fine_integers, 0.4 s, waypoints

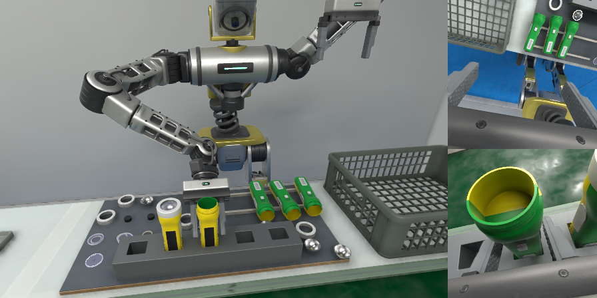R 520 -127 99, 81 -1 -59, -1 -100 0, 51. L 326 237 452, 0 0 -100, 0 -100 0, 110. Base. Camera 957 -138 520, -89 10 -44, 12 99 -2
52024,-12701,9928,27941,-105,14252,5082,32619,23712,45220,31412,3,1,11000,0,0,0

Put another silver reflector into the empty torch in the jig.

46573,-12504,12628,28480,-96,13179,5082,32627,23714,45217,31411,4,-2,11000,5,0,1
